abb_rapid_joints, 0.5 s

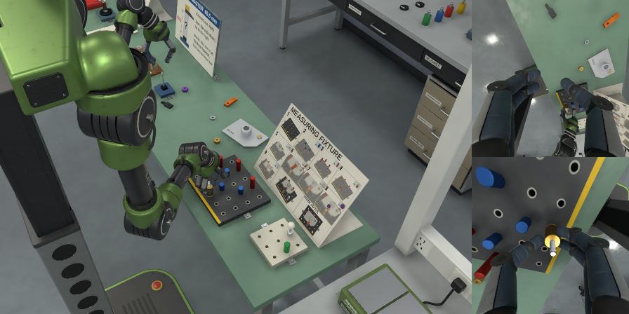R joints -44 -2 82 -19 -44 -150, 400 58 62, -1 0 -100, -92 -40 1, 21, tips 0 -20 145, 12 18 146, -12 18 146. L joints 44 9 120 39 -108 130, 421 460 354, 0 0 -100, 90 -43 0, 32, tips 0 25 146, 12 -24 147, -12 -24 146. Torso joints 816. Base. Camera -75 -942 1367, 35 60 -72, 86 -50 0
T_ROB_R: MoveAbsJ [-44.4,-1.7,82.0,-18.6,-44.1,-150.1], vmax, fine, tool0;
T_ROB_R: g_MoveTo 20.8;
T_ROB_R: Set_thumb [0.0,-19.8,145.0];
T_ROB_R: Set_index [11.5,17.8,146.2];
T_ROB_R: Set_middle [-11.5,18.5,146.5];
T_ROB_L: MoveAbsJ [44.3,8.6,120.4,39.1,-107.7,129.8], vmax, fine, tool0;
T_ROB_L: g_MoveTo 31.9;
T_ROB_L: Set_thumb [0.0,25.1,145.7];
T_ROB_L: Set_index [11.5,-23.6,147.0];
T_ROB_L: Set_middle [-11.5,-24.4,146.4];
Set_torso [815.7];
Set_base [0.0,0.0,0.0];

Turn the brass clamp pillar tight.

T_ROB_R: MoveAbsJ [-49.9,4.2,75.1,-40.0,-70.0,-97.4], vmax, fine, tool0;
T_ROB_R: g_MoveTo 1.2;
T_ROB_R: Set_thumb [0.0,-13.3,143.3];
T_ROB_R: Set_index [11.5,12.6,145.0];
T_ROB_R: Set_middle [-11.5,12.2,145.3];
T_ROB_L: g_MoveTo 32.0;
T_ROB_L: Set_thumb [0.0,25.3,145.7];
T_ROB_L: Set_index [11.5,-23.5,147.0];
T_ROB_L: Set_middle [-11.5,-24.2,146.4];
Set_base [0.0,0.1,0.0];
